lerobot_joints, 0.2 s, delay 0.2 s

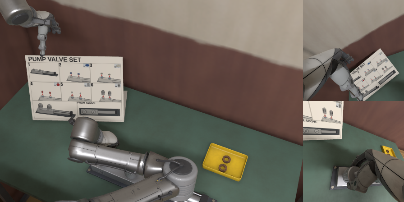R joints 51 63 -63 140 54 -103 127, 497 -231 111, -16 21 -96, 70 -67 -26, 46, tips 13 19 134, 26 80 135, 8 84 135, -11 46 60. L joints 112 33 -68 62 -102 88 -127, 695 -44 480, 0 0 -100, -100 0 0, 104, tips 9 10 133, 25 -112 135, 6 -113 135, -11 -113 131. Torso joints 731. Camera -149 -529 1227, 64 10 -76, 15 -99 -1
{"right_j1.pos": 50.9, "right_j2.pos": 63.4, "right_j3.pos": -62.5, "right_j4.pos": 140.2, "right_j5.pos": 53.6, "right_j6.pos": -102.5, "right_j7.pos": 127.2, "right_grip.pos": 45, "right_thumb_x.pos": 13.5, "right_thumb_y.pos": 19.3, "right_thumb_z.pos": 133.8, "right_index_x.pos": 26.3, "right_index_y.pos": 79.6, "right_index_z.pos": 135.2, "right_middle_x.pos": 7.8, "right_middle_y.pos": 84.4, "right_middle_z.pos": 135.0, "right_ring_x.pos": -10.7, "right_ring_y.pos": 46.3, "right_ring_z.pos": 60.0, "left_j1.pos": 112.3, "left_j2.pos": 32.9, "left_j3.pos": -68.2, "left_j4.pos": 62.1, "left_j5.pos": -101.9, "left_j6.pos": 88.2, "left_j7.pos": -127.0, "left_grip.pos": 100, "left_thumb_x.pos": 8.8, "left_thumb_y.pos": 9.9, "left_thumb_z.pos": 133.1, "left_index_x.pos": 24.9, "left_index_y.pos": -112.5, "left_index_z.pos": 134.8, "left_middle_x.pos": 6.5, "left_middle_y.pos": -112.6, "left_middle_z.pos": 135.3, "left_ring_x.pos": -11.4, "left_ring_y.pos": -113.3, "left_ring_z.pos": 131.3, "t1.pos": 731.4}

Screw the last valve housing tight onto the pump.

{"right_j1.pos": 51.3, "right_j2.pos": 63.7, "right_j3.pos": -61.3, "right_j4.pos": 139.5, "right_j5.pos": 57.7, "right_j6.pos": -103.5, "right_j7.pos": 128.0, "right_grip.pos": 47, "right_thumb_x.pos": 13.4, "right_thumb_y.pos": 18.1, "right_thumb_z.pos": 133.8, "right_index_x.pos": 26.4, "right_index_y.pos": 80.7, "right_index_z.pos": 135.2, "right_middle_x.pos": 7.8, "right_middle_y.pos": 85.4, "right_middle_z.pos": 135.0, "right_ring_x.pos": -10.7, "right_ring_y.pos": 45.5, "right_ring_z.pos": 60.6, "left_j1.pos": 112.4, "left_j2.pos": 32.9, "left_j3.pos": -68.2, "left_j4.pos": 62.2, "left_j5.pos": -101.9, "left_j6.pos": 88.3, "left_j7.pos": -126.9, "left_grip.pos": 100, "left_thumb_x.pos": 8.8, "left_thumb_y.pos": 9.9, "left_thumb_z.pos": 133.1, "left_index_x.pos": 24.9, "left_index_y.pos": -112.5, "left_index_z.pos": 134.8, "left_middle_x.pos": 6.5, "left_middle_y.pos": -112.6, "left_middle_z.pos": 135.3, "left_ring_x.pos": -11.4, "left_ring_y.pos": -113.3, "left_ring_z.pos": 131.3, "t1.pos": 731.4}
